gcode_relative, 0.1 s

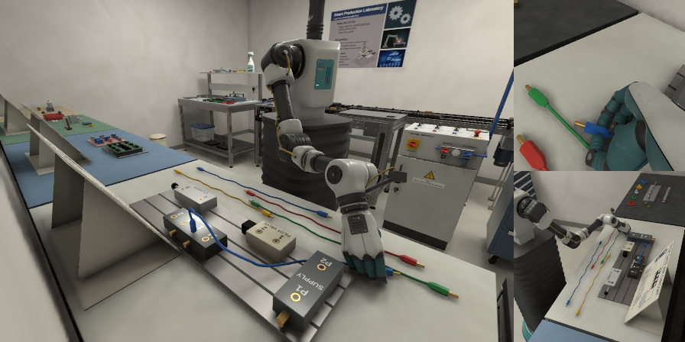R 628 -291 -3, 29 31 -90, 69 -72 -2, 4, tips 18 32 107, 18 59 108, 7 43 74, -10 40 66, -21 39 60. Base. Camera 841 -698 385, -82 43 -38, 46 89 0

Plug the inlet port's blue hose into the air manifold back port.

G91 G1 X0.0 Y0.0 Z0.0 A0.0 B0.0 C0.0 S0.0
M100 (thumb) 0.0 3.3 -1.0
M100 (index) 0.2 -2.9 -1.0
M100 (little) 1.0 0.0 -0.2
